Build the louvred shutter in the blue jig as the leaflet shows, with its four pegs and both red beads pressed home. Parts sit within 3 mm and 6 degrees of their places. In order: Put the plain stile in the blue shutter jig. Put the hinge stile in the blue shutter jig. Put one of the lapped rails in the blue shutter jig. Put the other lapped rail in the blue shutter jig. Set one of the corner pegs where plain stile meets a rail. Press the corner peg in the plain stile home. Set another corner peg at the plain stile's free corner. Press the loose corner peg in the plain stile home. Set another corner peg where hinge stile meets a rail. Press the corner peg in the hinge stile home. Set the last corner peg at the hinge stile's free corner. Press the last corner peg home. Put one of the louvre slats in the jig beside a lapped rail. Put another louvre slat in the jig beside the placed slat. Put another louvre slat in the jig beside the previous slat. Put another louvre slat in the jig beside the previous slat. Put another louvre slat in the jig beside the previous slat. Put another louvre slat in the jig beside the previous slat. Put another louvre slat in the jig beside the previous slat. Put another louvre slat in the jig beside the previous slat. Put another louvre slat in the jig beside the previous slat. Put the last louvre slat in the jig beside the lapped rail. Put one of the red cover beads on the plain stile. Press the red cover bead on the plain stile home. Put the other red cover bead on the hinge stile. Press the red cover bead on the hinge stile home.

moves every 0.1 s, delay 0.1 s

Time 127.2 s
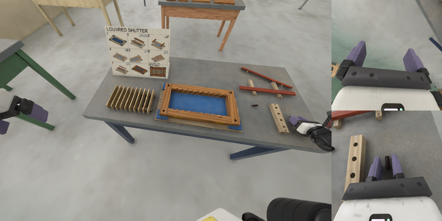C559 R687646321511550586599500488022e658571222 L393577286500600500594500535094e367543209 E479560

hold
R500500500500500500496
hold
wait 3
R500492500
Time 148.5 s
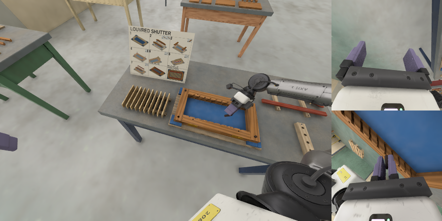C559 R577627320454579460577558527011e648559281 L385577262500600500584500554094e375543182 E467560

R438498502484517477500
R438498502485518477500
R438498503487517477500
R438498503489515478500e444532547
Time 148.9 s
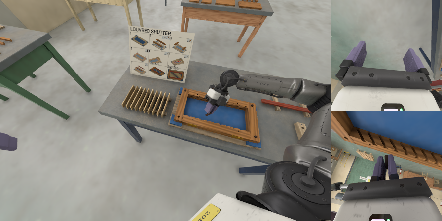C559 R551626321470581450595532494011e634574302 L385577262500600500584500554094e375543182 E467560

R439500503491513481500e443524541
R445504503495510486500
R454509502497506492500
R470513501498503496500
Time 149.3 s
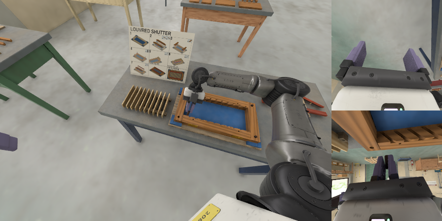C559 R526626323482581444597504474011e611586320 L385577262500600500584500554094e375543182 E467560

R484513500
R495509500500501500500
hold
hold
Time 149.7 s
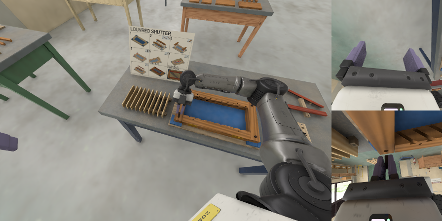C559 R517631323483581443596500472011e603590323 L385577262500600500584500554094e375543182 E467560

hold
hold
R500503501
R501507501
R500509501501501501500
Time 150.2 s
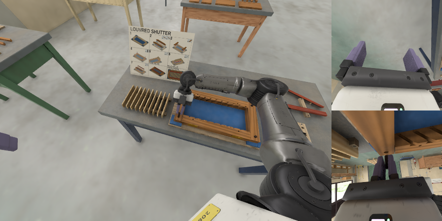C559 R518632323483581444596500471011e603590323 L385577262500600500584500554094e375543182 E467560

R500508500
R500507500500500500500
R500505500
R500503500
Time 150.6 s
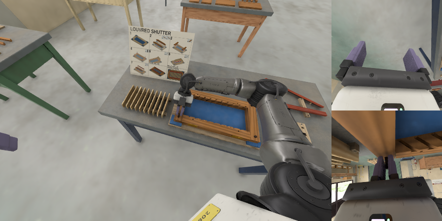C559 R518635323482581444596501471011e603591323 L385577262500600500584500554094e375543182 E467560

hold
hold
R500500500500500500510
hold
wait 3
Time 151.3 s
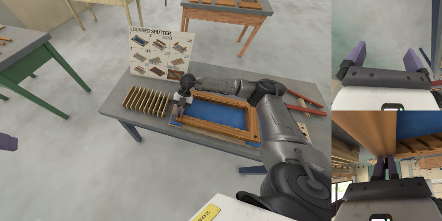C559 R518636323482581444596501471016e603592323 L385577262500600500584500554094e375543182 E467560

hold
R500500500501500500500
R500498499504500499500
R500495499508500497500
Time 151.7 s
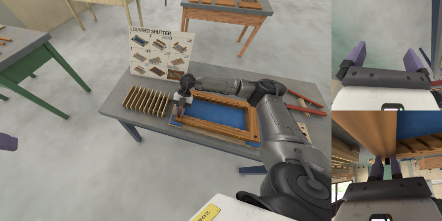C559 R518636323483582445596501471021e603592323 L385577262500600500584500554094e375543182 E467560

R499491498513500496500
R499489498517500495479
R499490497519500494500
R499492497519500494500
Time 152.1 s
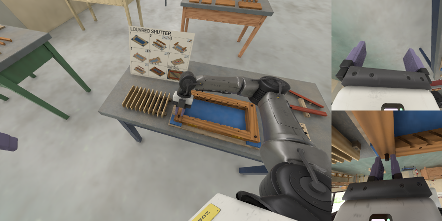C559 R517632323488592463596501471020e603589324 L385577262500600500584500554094e375543182 E467560

R499495497518500494500
R499499497518500495500
R499501497517500495500
R499503498515500496500
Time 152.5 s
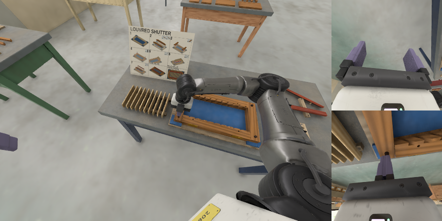C559 R517630321496599489596501471000e601586325 L385577262500600500584500554094e375543182 E467560

R499506499509500497500
R500509499
R501510499501500499500
R501510500
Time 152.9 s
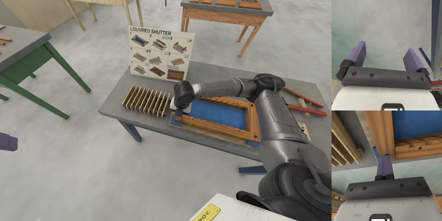C559 R517633321500600500596500471000e599587326 L385577262500600500584500554094e375543182 E467560

R500510500
R500510500
R500510499
R501512498
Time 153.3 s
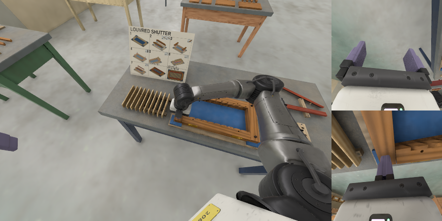C559 R517636321500600500596500471000e599588325 L385577262500600500584500554094e375543182 E467560

R500512498
R500511499
hold
hold
